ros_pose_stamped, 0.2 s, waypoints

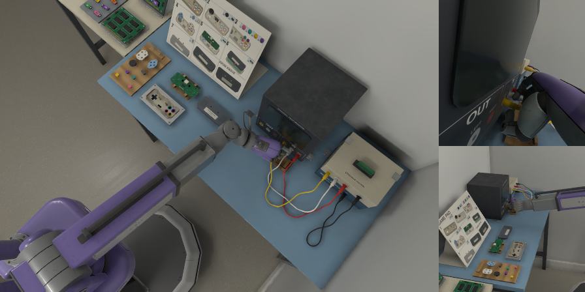R 749 -238 34, 47 -36 -81, 3 -91 42, 6, tips 17 30 104, 18 66 105, 7 35 80, -8 30 75, -17 30 67. Base. Camera 370 -277 1056, 22 21 -95, 64 -77 -2
pose: {position: {x: 0.7492, y: -0.2381, z: 0.0336}, orientation: {x: 0.949, y: 0.064, z: 0.233, w: 0.204}}
gripper: {position: 0.0056}
thumb: {thumb_x: 0.0170, thumb_y: 0.0295, thumb_z: 0.1044}
index: {index_x: 0.0177, index_y: 0.0658, index_z: 0.1052}
middle: {middle_x: 0.0066, middle_y: 0.0346, middle_z: 0.0803}
ring: {ring_x: -0.0080, ring_y: 0.0302, ring_z: 0.0746}
little: {little_x: -0.0175, little_y: 0.0304, little_z: 0.0668}
base: {forward: 0.0000, left: 0.0000, turn_left: 0.000}

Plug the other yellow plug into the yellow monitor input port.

pose: {position: {x: 0.7445, y: -0.2356, z: 0.0397}, orientation: {x: 0.949, y: 0.064, z: 0.233, w: 0.204}}
gripper: {position: 0.0057}
thumb: {thumb_x: 0.0170, thumb_y: 0.0297, thumb_z: 0.1043}
index: {index_x: 0.0173, index_y: 0.0660, index_z: 0.1048}
middle: {middle_x: 0.0066, middle_y: 0.0356, middle_z: 0.0833}
ring: {ring_x: -0.0082, ring_y: 0.0308, ring_z: 0.0769}
little: {little_x: -0.0175, little_y: 0.0314, little_z: 0.0688}
base: {forward: 0.0001, left: 0.0000, turn_left: 0.000}
